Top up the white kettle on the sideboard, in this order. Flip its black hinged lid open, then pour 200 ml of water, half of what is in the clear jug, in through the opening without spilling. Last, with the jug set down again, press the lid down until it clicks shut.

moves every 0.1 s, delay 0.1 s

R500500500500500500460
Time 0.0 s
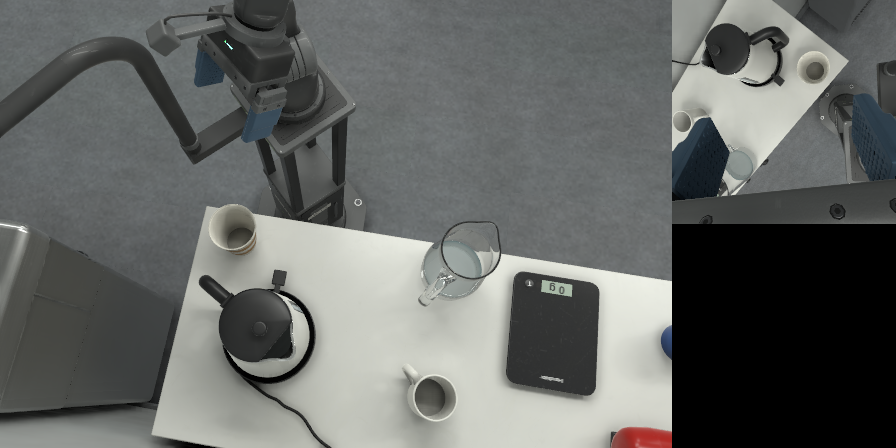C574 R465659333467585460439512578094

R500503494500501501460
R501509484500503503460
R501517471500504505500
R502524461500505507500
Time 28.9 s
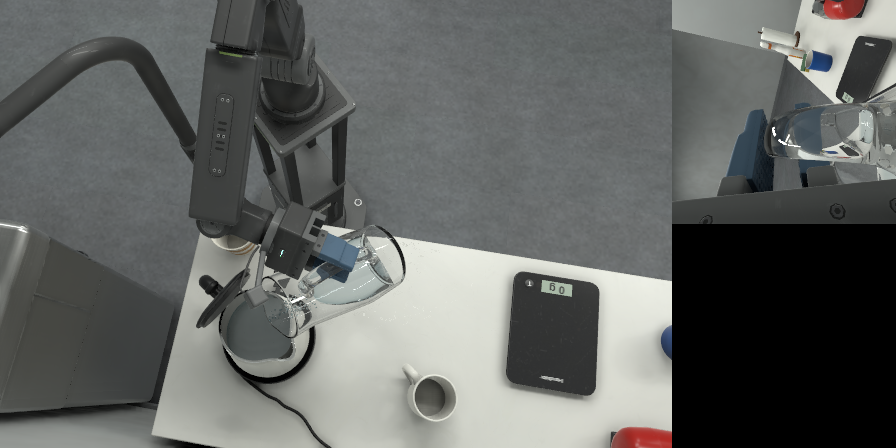C574 R504697291591515462471588464019

hold
hold
hold
hold
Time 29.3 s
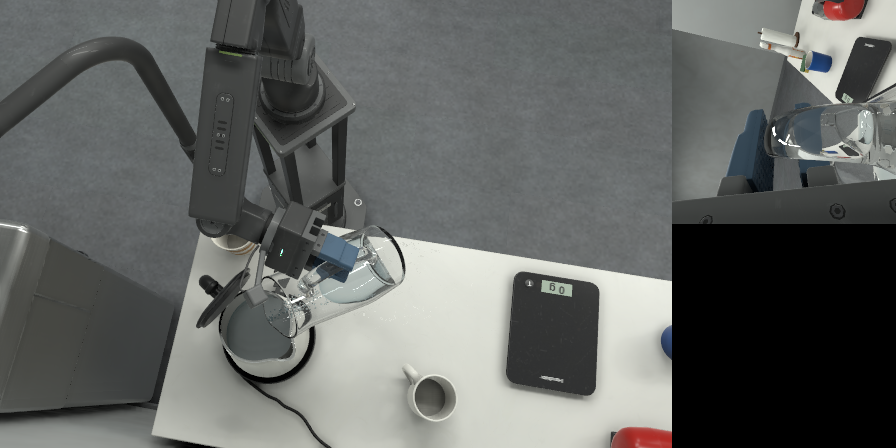C574 R503697291591515462471588463019

hold
hold
hold
hold
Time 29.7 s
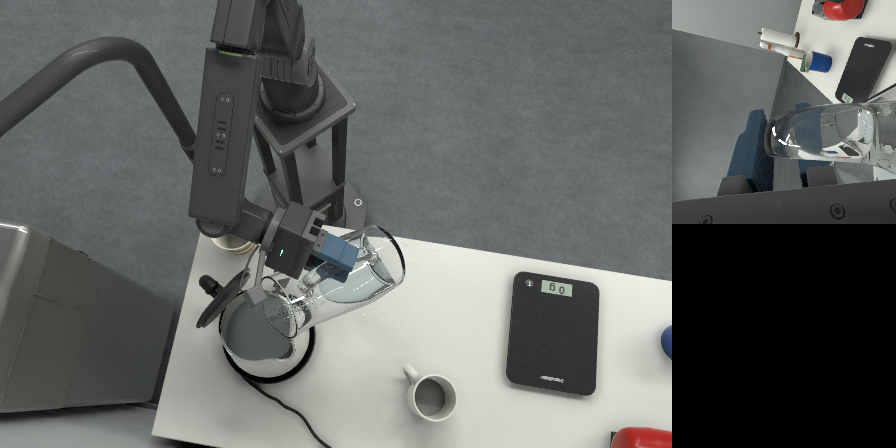C574 R503697291591515462471588463019

hold
hold
R502501505498498502500
R503503510496495505500
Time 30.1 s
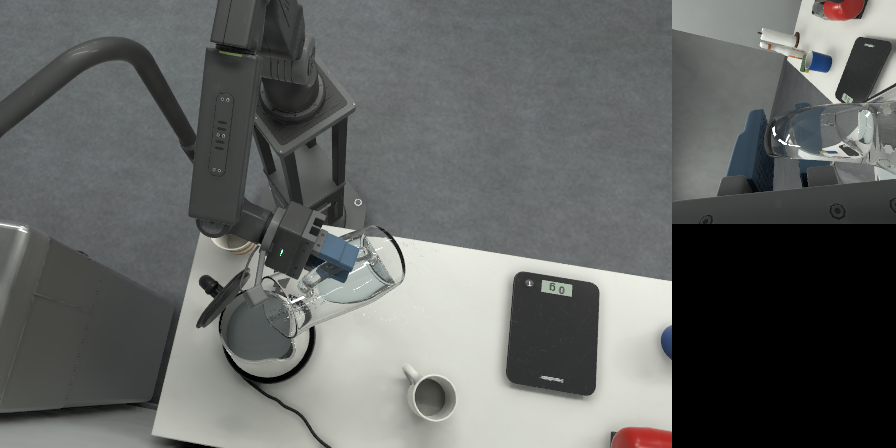C574 R503697291591515462470588463019

R504504515495493507500
R503506517494492508500
R503508517493490509500
R502510517492488509500
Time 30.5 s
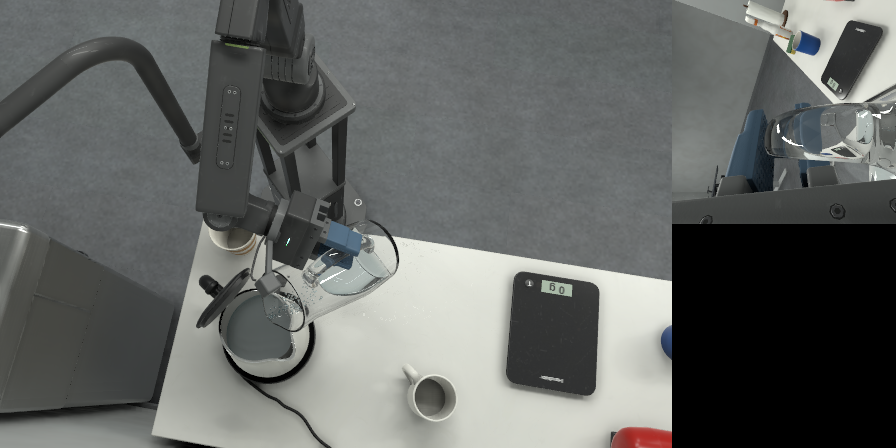C574 R505699297593522469465582454019

R502511515491487509500
R501512513490486509500
R501511511490486509500
R502510509490486508500
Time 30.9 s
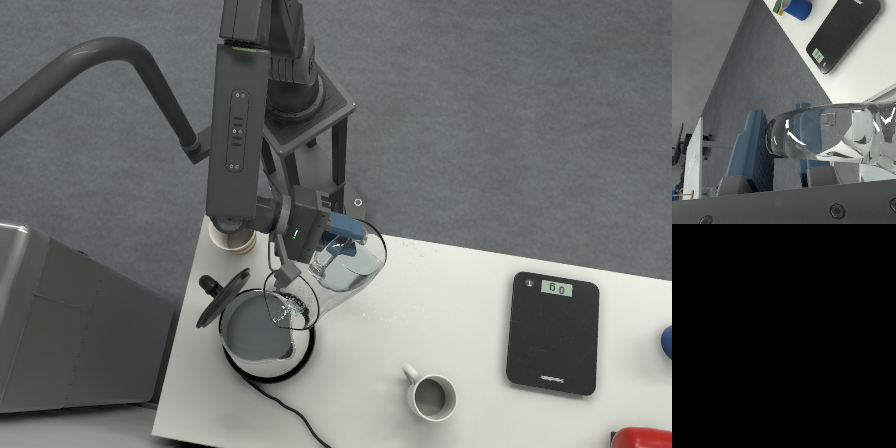C574 R506705304593533485465569436019

R503509507490485507500
R503509507490484506500
R503508506490484505500
R504507505489484505500
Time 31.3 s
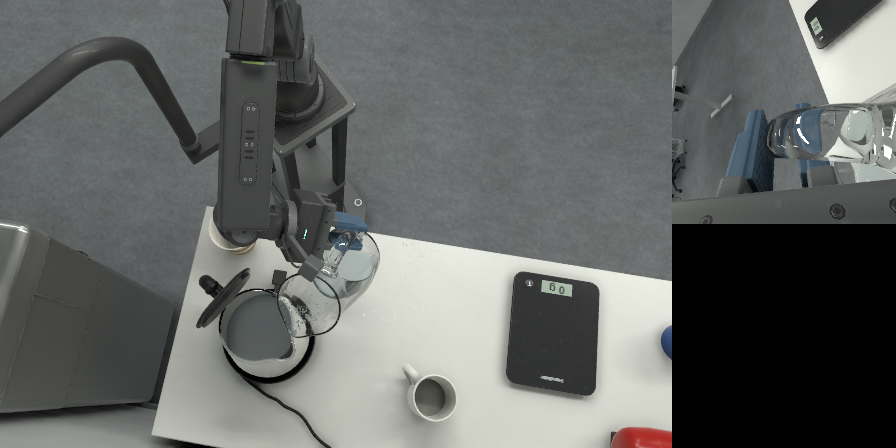C574 R507710307591541501475556421019

R504507504489484504500
R504507504489484504500
R504507504489484503500
R504507504489484502500
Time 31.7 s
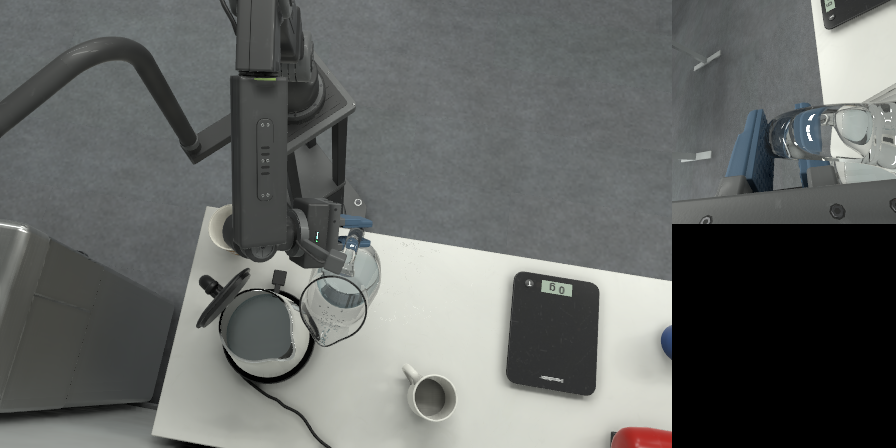C574 R509714309586548516493543410019

R504507502489483501500
R504506502490483501500
R505505502490483501500
R505506502490483500500
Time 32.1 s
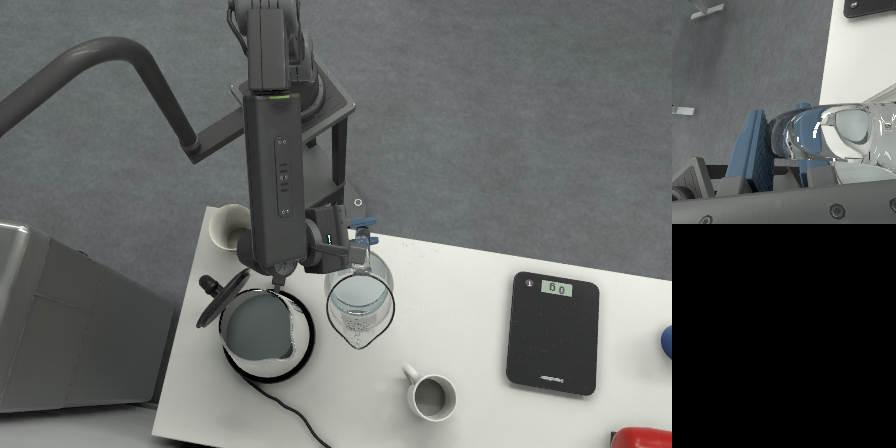C574 R512717310580552531516531406019

R504506501490483499500
R504506501490483498500
R505506501491483498500
R505506501491482497500
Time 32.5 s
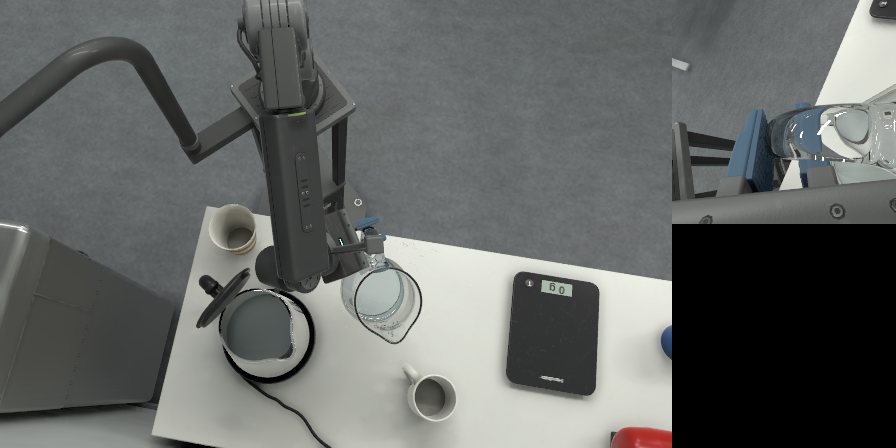C574 R514721311571556544540520411020

R505507501492482497500
R505507501492482497500
R504507500493482496500
R504506500493482495500
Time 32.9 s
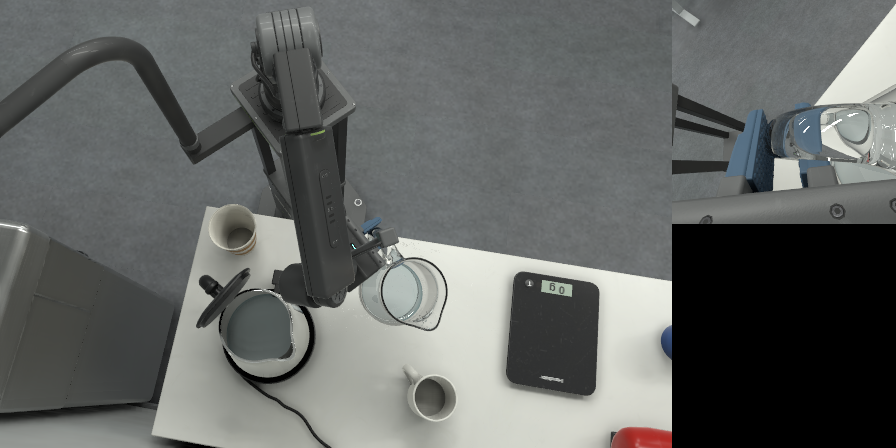C574 R516725312558558557563512423020

R504507499493482495500
R505507499494482495500
R505508499495482495500
R505508499495482495500
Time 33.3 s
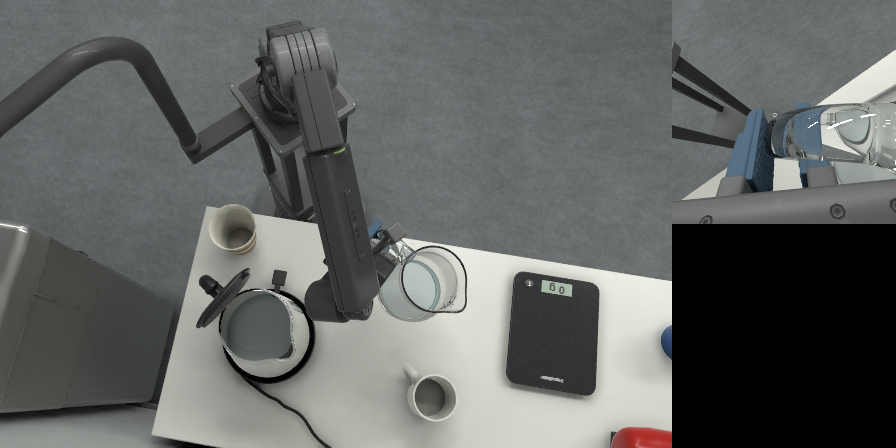C574 R518728312544559568582504443020

R504508498496482495500
R504508497496481495500
R505508496497481495500
R505509496497481495500
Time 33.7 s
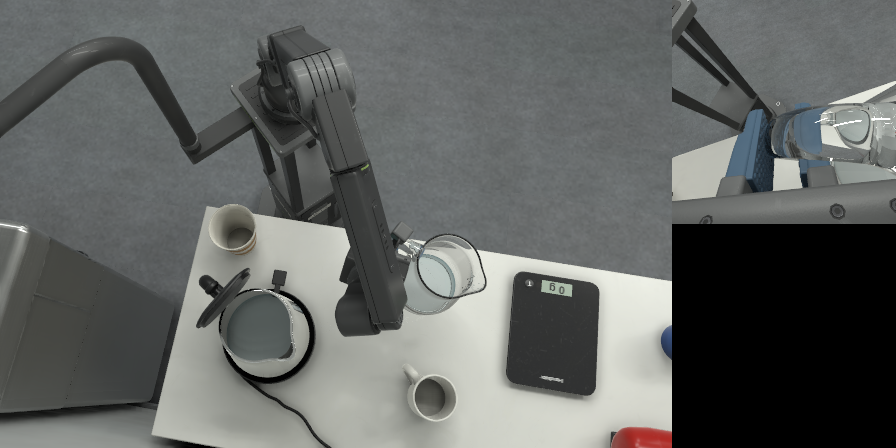C574 R520733311526560575595499468020

R504509496498482495500
R505509495498482494500
R505509494499481494500
R506509492499481495500
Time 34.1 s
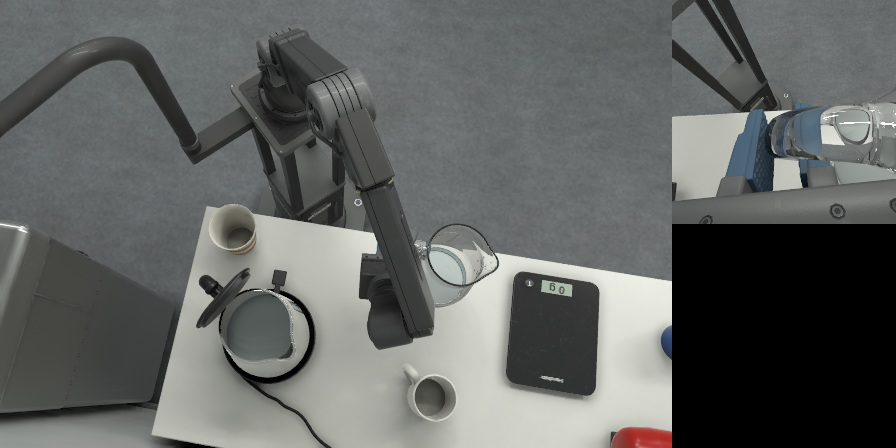C574 R522738309507561579600495495020

R507509491499481496500
R508510490499481496500
R509509489500481496500
R509509488500482496500
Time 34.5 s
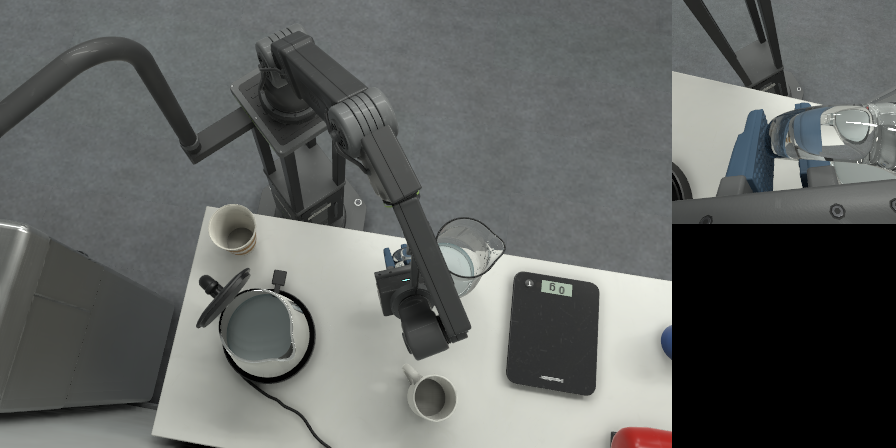C574 R524742306485561578597494524019

R509508488500483496500
R508508489500485497500
R506508490501487497500
R503508491501489497500
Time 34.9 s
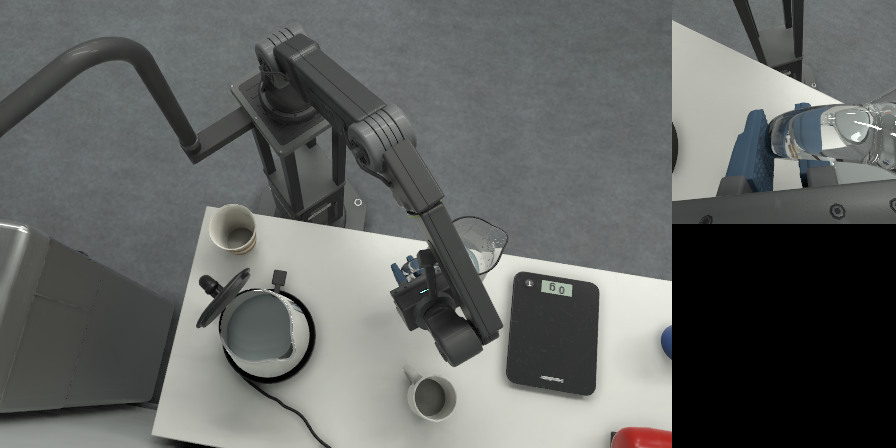C574 R528747301467562571588494546019

R503506493501492497500
R502504495501494497500
R501501497
R501499499502499497500
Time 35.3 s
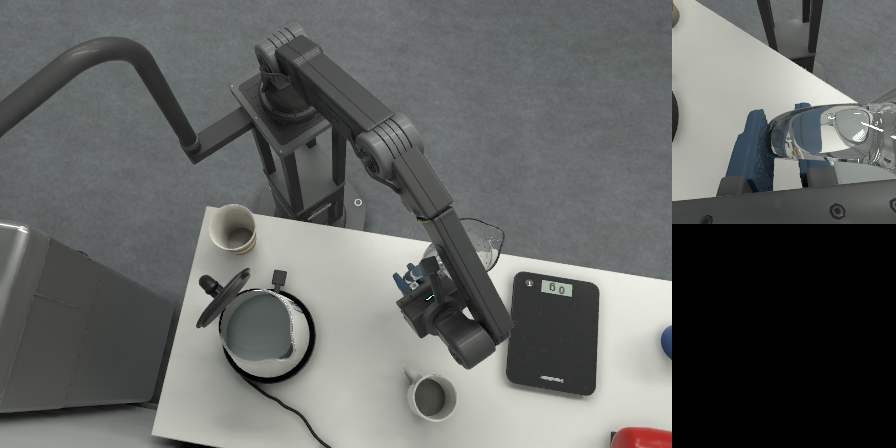C574 R528750298459562567583494556019

hold
R500498500503500497500
hold
hold
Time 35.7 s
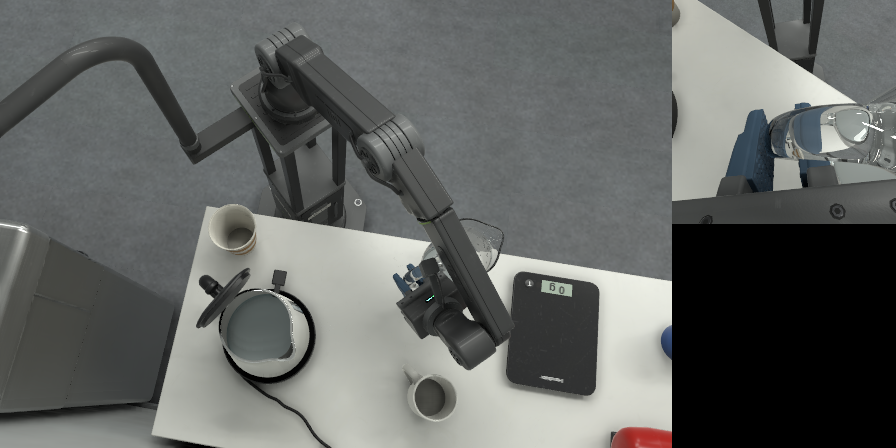C574 R528750298459561568582493556019

R501499498502499497500
R502500497502498497500
R502501497502497497500
R502502497502497497500
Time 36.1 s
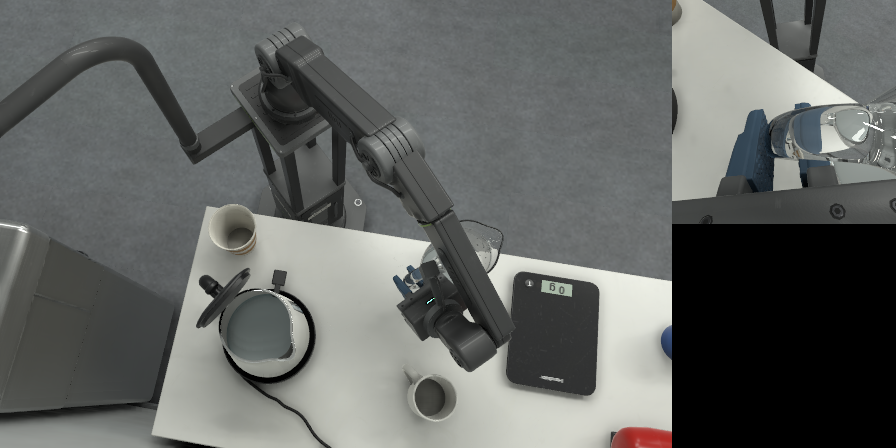C574 R528751297458560568581493558019

R502503497503498497500
R502503498
R501503499502499497500
R501502499
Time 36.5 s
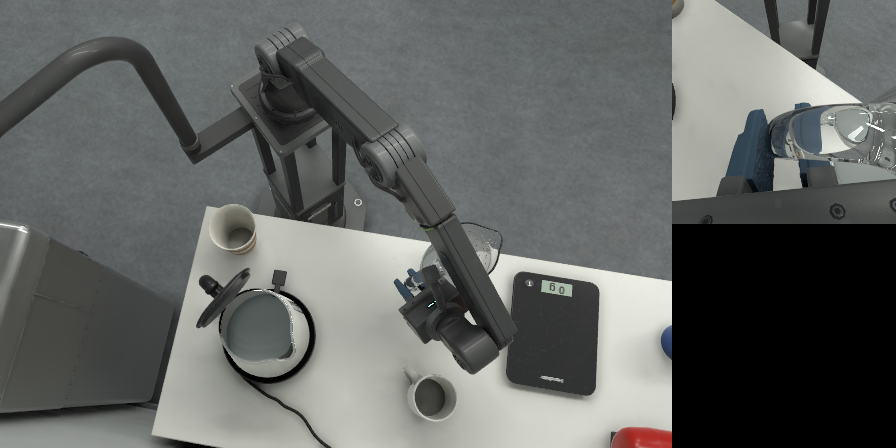C574 R529753296456560567580492560019

R501502500
R501501500
R501502500
hold
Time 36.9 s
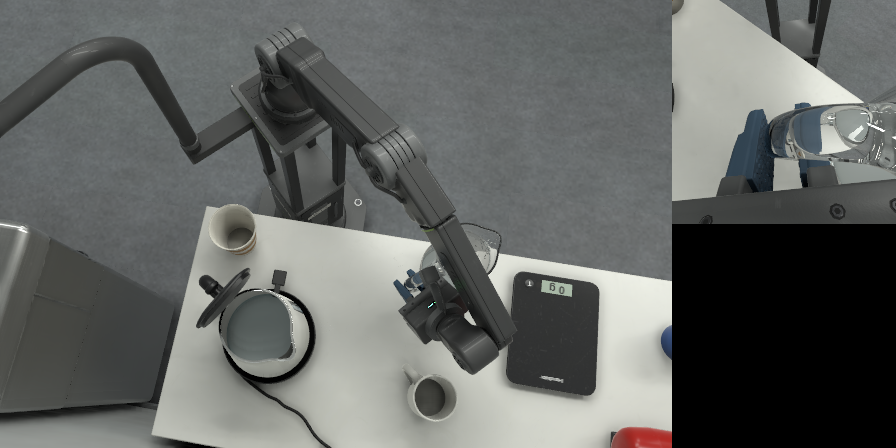C574 R529754296456560567579491560019

hold
hold
R500498499
hold
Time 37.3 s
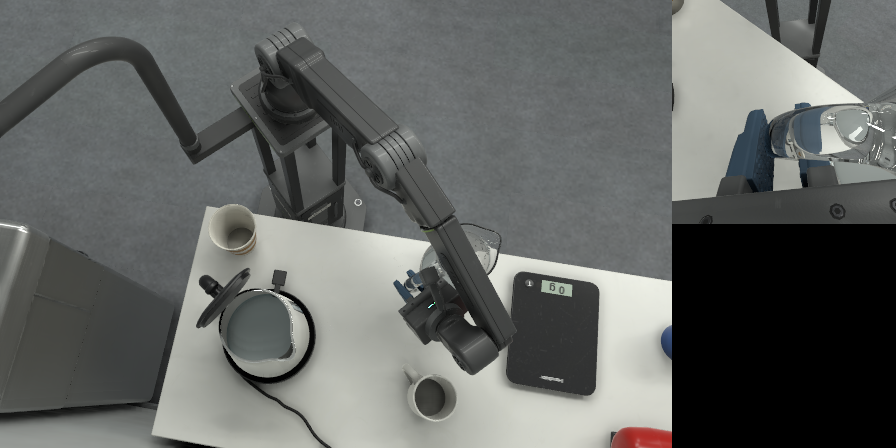C574 R529754296456560567579491560019

hold
R501498500502500497500
R500498499
hold
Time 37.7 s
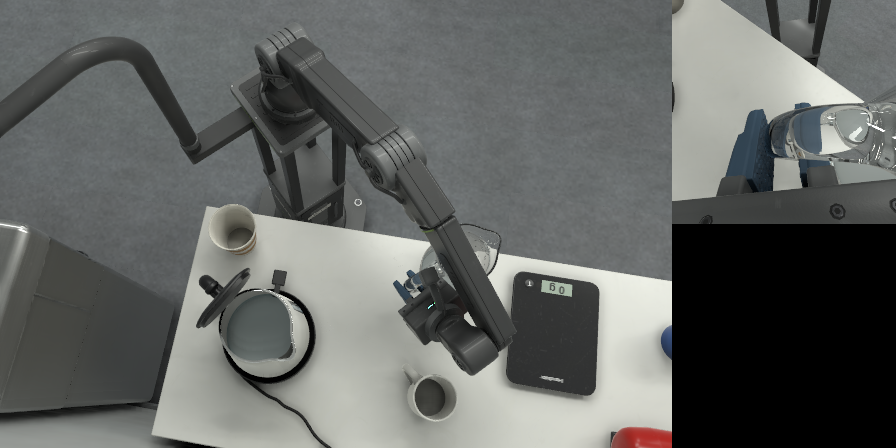C574 R529754296456560567579491560019

hold
hold
hold
R500500501500500500522
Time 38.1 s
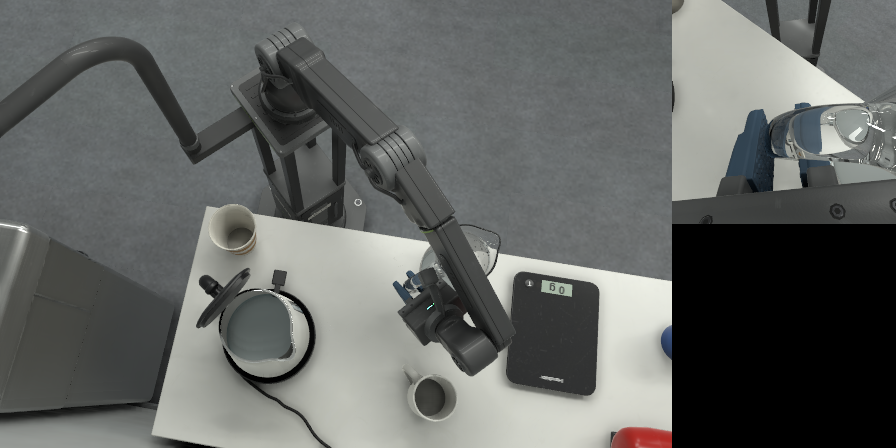C574 R529754296456560567579491560019

hold
hold
R500500500501500499500
hold
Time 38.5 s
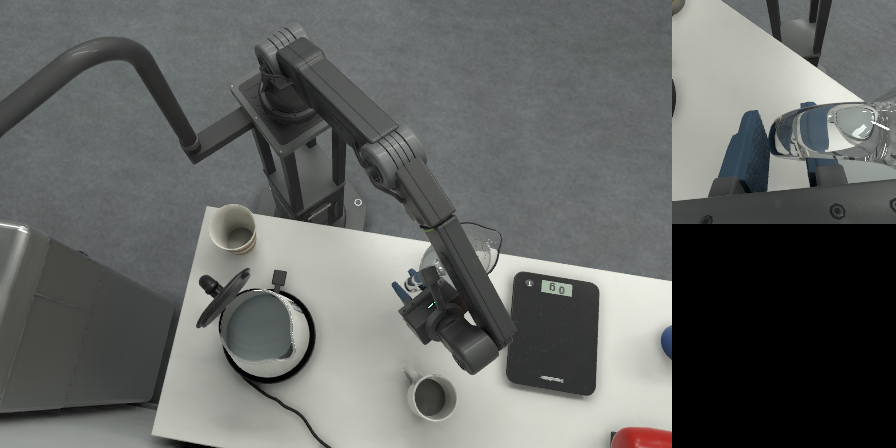C574 R529753296456560567579492560031

hold
R500501500
hold
hold
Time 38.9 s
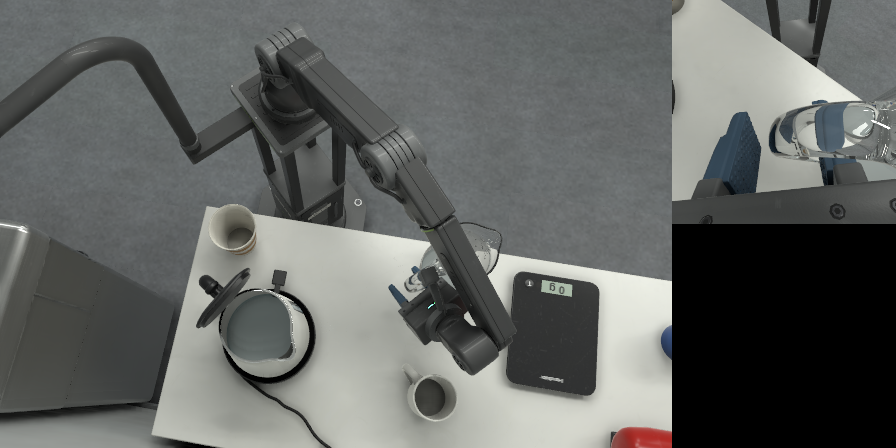C574 R529754296456560567579491560041

hold
R504497494496499499504
R508493487491498497500
R512487480489495494500
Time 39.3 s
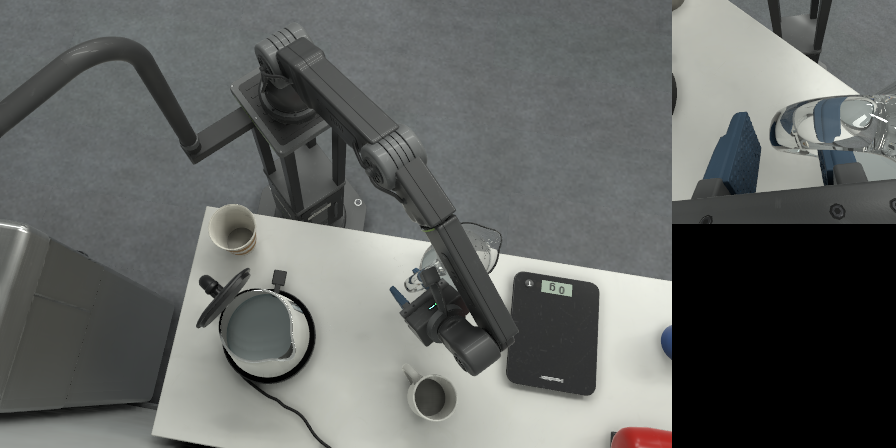C574 R530753294456563564579493561041

R514484476488491490500
R510484475488491483500
R503484476488493475500
R494481474486494472500
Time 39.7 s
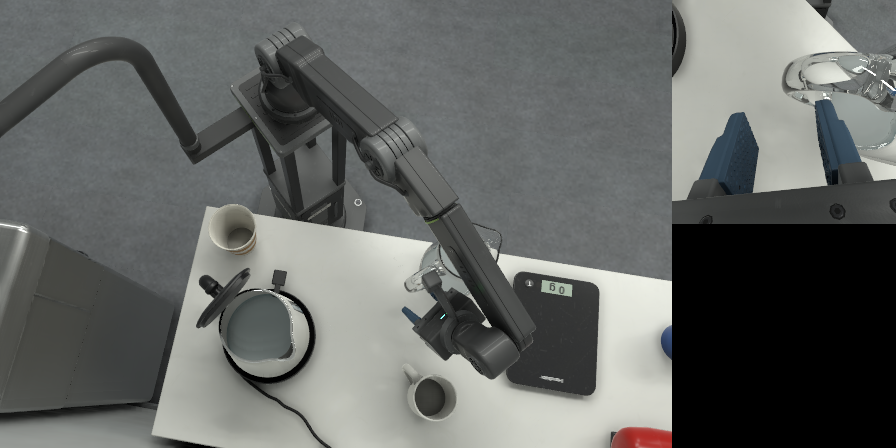C574 R534746284464580547570490571045

R488476471483493472500
R480470468480493475500
R472465466478493478500
R465462467476494482500
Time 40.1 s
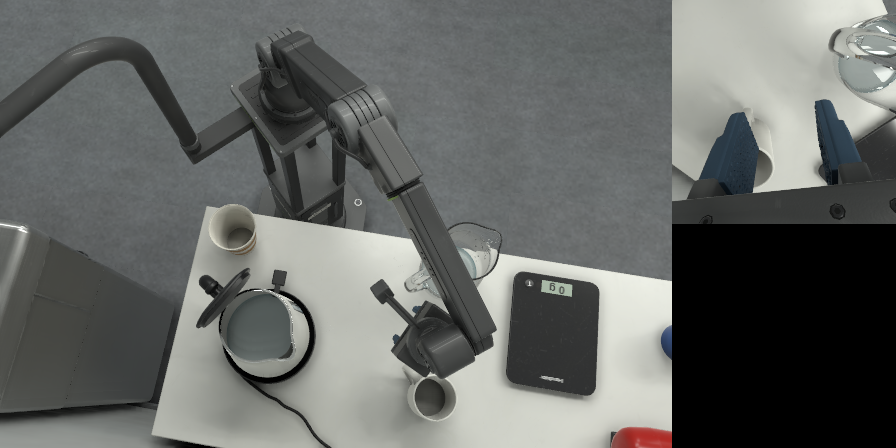C574 R529737274492596525558484580045

R461461470475494486500
R457461474474495490500
R454461477474496494500
R451461481475497497500
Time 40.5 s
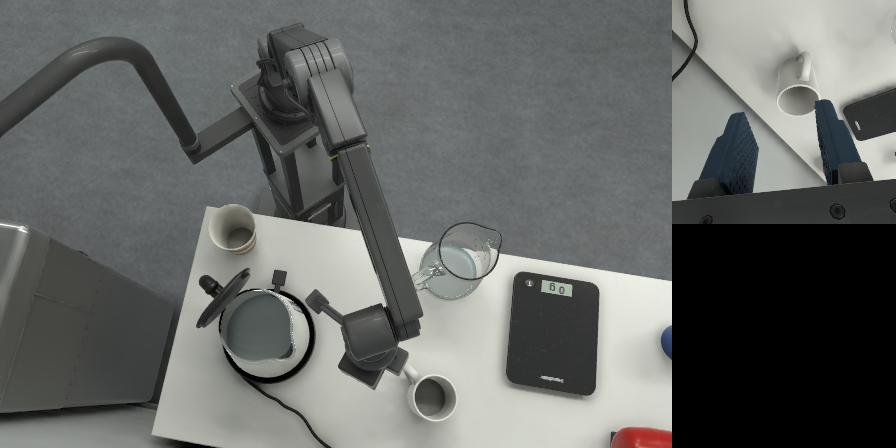C574 R510719260513598485549507587045

R448463484476498500500
R445465489477499502500
R444467493477500504500
R442470498477501506500
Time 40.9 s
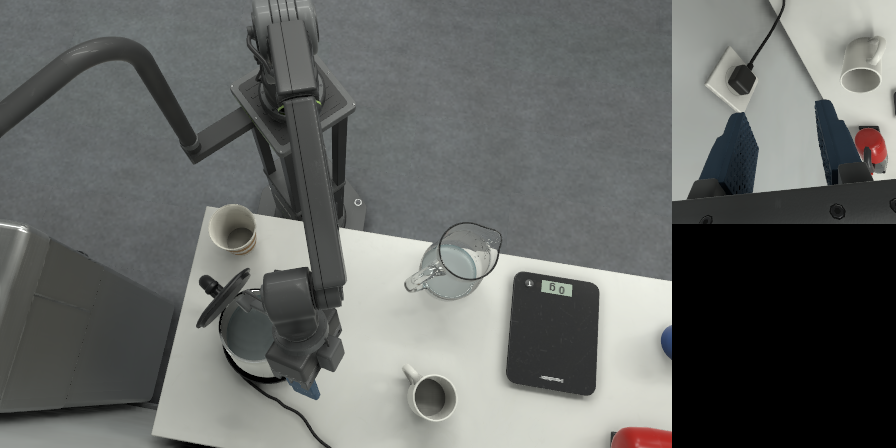C574 R488703254514587452546537581045

R440474503478502508500
R439479509480504510500
R439483514481505511500
R439489521482505513500
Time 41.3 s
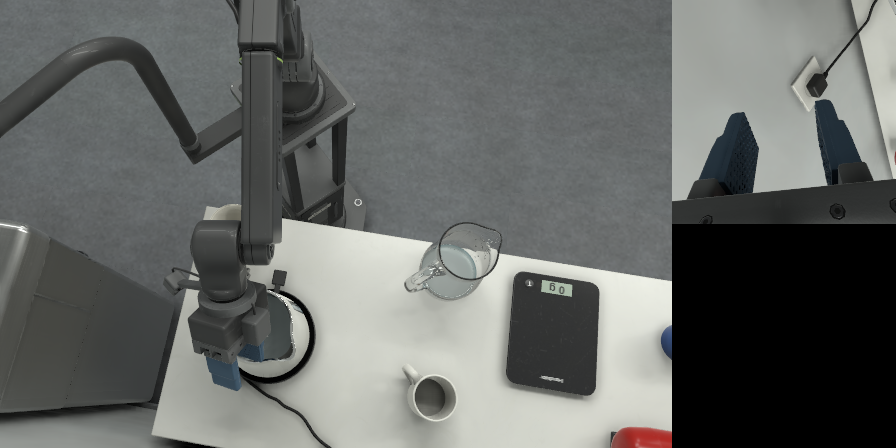C574 R462693257502569428542565563045

R441496526483506514500
R448508533486506515500
R457520538489505515500
R471532542492503514500
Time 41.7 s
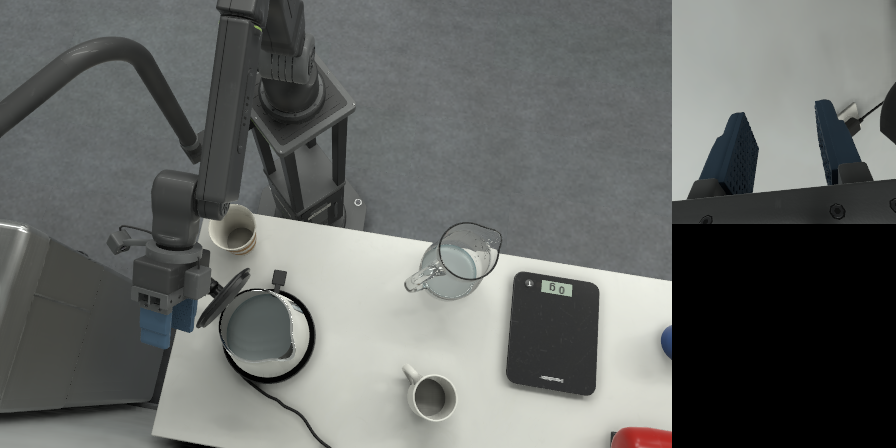C574 R439693269483549414530585543045

R485539543494501513500
R502537539493498512500
R515530532492496511500
R522517522491494509500
